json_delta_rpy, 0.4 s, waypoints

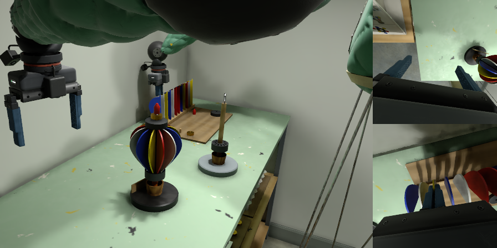R 941 -118 126, -6 -2 -100, 24 -97 1, 4. L 579 623 291, 0 0 -100, 0 -100 0, 110. Base. Camera 14 948 547, 55 -76 -35, -80 -60 6

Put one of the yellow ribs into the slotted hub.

{"right": {"position": {"x": -0.1, "y": -0.4, "z": 3.3}, "grip": 0.00}, "left": {"position": {"x": 0.2, "y": -0.2, "z": 0.1}, "rotation": {"roll": 0.1, "pitch": 0.0, "yaw": 0.0}}, "base": {"forward": 0.0, "left": -0.1, "turn_left": 0.0}}
